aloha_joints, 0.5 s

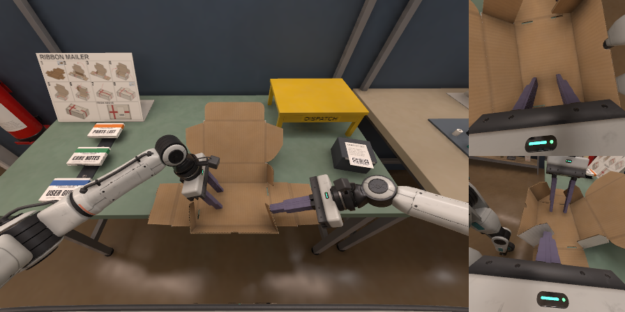R joints 42 66 -77 107 125 -36 97, 376 -123 60, 8 83 -56, 99 -10 0, 0. L joints 41 29 -57 97 62 -80 141, 434 53 18, 0 -37 -93, -100 1 0, 50. Torso joints 393. Base. Head 0 50. Camera 146 0 578, 65 0 -76, 0 -100 0
[0.708, 0.507, -0.990, 1.693, 1.088, -1.397, 2.465, 0.39, 0.727, 1.146, -1.336, 1.868, 2.178, -0.624, 1.692, 0.00, 0.393, 0.000, 0.000, 0.000, -0.001, 0.870]

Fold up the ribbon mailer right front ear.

[0.698, 0.506, -0.996, 1.684, 1.084, -1.386, 2.456, 0.39, 1.232, 1.016, -1.429, 1.957, 1.657, -1.114, 2.452, 0.50, 0.392, 0.000, 0.000, 0.000, -0.003, 0.869]
